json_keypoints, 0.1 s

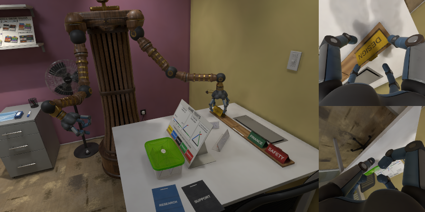R 664 -210 156, 2 65 -76, -6 76 65, 14, tips 0 0 179, 34 0 132, 0 34 132, -34 0 132. L 446 874 68, -1 5 -100, -99 -10 1, 126, tips 0 72 179, 68 0 179, 0 -73 179, -68 0 179. Base. Camera 1803 64 814, -89 18 -42, 22 97 -5
{"right": {"points": [661.7, -287.9, 247.5, 665.3, -222.9, 145.2, 663.3, -196.8, 167.5], "thumb": [0.0, 0.2, 179.1], "index": [34.4, 0.1, 131.7], "middle": [0.2, 34.2, 131.9], "ring": [-34.0, 0.0, 131.7]}, "left": {"points": [447.3, 868.3, 188.3, 373.6, 867.1, 68.8, 518.5, 881.7, 68.1], "thumb": [0.0, 72.3, 178.9], "index": [68.4, 0.1, 178.8], "middle": [0.2, -72.9, 179.1], "ring": [-67.8, -0.1, 178.8]}, "base": [0.0, 0.0, 0.000]}

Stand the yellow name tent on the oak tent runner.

{"right": {"points": [661.7, -288.1, 247.3, 665.3, -222.8, 145.3, 663.3, -197.0, 167.3], "index": [34.7, 0.0, 131.5], "middle": [0.2, 34.3, 131.9], "ring": [-34.1, 0.0, 131.7]}, "left": {"points": [447.0, 867.3, 181.6, 380.6, 867.1, 62.1, 511.0, 880.1, 61.5], "thumb": [0.0, 70.3, 178.9], "index": [70.4, 0.1, 178.8], "middle": [0.2, -69.9, 179.1], "ring": [-69.8, -0.1, 178.8]}}
